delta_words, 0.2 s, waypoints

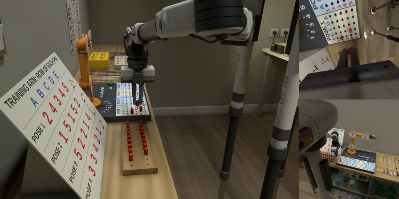R -38 340 832, 0 100 0, 99 0 11, 10. Camera 430, 0 37 93, 100 -1 0

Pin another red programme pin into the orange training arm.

R left 7 down 3 away 46 tipaway 0 close 10
